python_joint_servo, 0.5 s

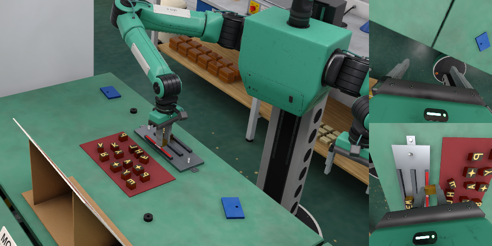R joints 102 45 -115 118 -90 71 -17, 500 -196 72, 1 1 -100, 100 -5 1, 27. L joints 113 78 -100 116 -80 99 -141, 467 424 233, 0 0 -100, 0 -100 0, 110. Torso joints 585. Base. Camera 1672 721 1055, -70 -50 -52, -62 78 9
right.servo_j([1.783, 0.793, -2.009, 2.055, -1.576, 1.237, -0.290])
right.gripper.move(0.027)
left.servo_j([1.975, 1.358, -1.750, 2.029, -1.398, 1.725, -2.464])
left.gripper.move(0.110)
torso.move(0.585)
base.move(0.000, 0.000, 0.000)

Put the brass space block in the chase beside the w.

right.servo_j([1.784, 0.927, -2.042, 2.296, -1.677, 1.252, 0.024])
right.gripper.move(0.000)
left.servo_j([1.972, 1.357, -1.752, 2.028, -1.401, 1.722, -2.465])
torso.move(0.586)
